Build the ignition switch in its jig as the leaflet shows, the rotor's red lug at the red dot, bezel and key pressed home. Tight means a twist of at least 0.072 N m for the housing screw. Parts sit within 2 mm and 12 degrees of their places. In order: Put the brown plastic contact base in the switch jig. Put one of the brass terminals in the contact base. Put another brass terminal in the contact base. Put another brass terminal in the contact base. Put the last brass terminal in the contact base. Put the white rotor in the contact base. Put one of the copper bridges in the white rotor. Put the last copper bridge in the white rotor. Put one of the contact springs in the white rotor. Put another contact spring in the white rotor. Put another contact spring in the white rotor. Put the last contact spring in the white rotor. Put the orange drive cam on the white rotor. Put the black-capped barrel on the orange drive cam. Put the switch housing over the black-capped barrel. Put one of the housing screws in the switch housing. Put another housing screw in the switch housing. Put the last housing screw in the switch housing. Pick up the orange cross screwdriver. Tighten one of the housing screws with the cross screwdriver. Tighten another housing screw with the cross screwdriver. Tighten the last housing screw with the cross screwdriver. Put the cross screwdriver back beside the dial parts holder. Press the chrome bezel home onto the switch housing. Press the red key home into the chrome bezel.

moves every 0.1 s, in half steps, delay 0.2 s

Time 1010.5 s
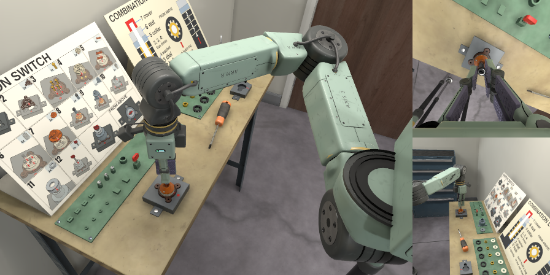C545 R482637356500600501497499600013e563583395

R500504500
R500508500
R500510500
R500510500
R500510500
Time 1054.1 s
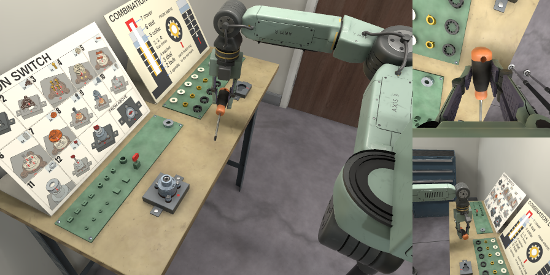C545 R517637426500600505599501489032e599577387

R456468401514426505500
R454478397514420507500
R454488397515416511500
R451494393513414513500
R451498393511412517500
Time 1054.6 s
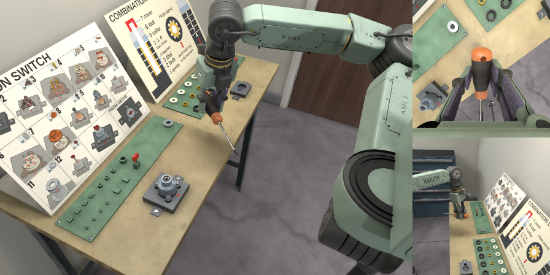C545 R506626402490598517587500550032e602577386

R453500395509412517500e501542514
R453500393505410520500e495548516
R451500391501410520500
R451500391499412522500
R453500391497412520500
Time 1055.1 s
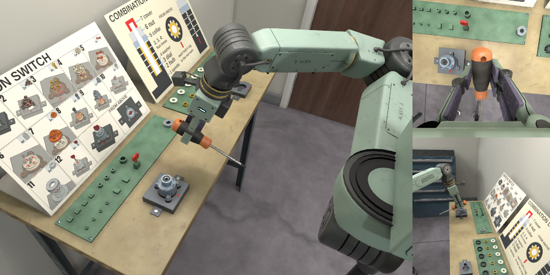C545 R494625374465593510526499597032e602586389

R453498389493414518500
R453498389491420517500
R453500389489424517500
R455500389489428515500
R455500391489434511500
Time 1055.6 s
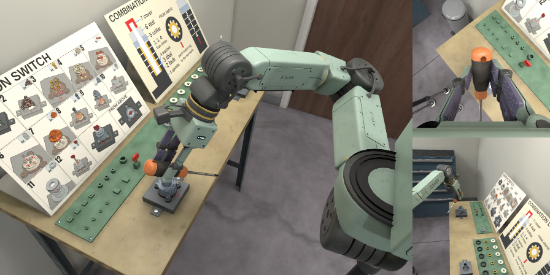C545 R482625346454585475452500588032e588603396

R460500396489444509500
R464508410490456507500
R474518433492468504500
R490522471496482502500
R502520504
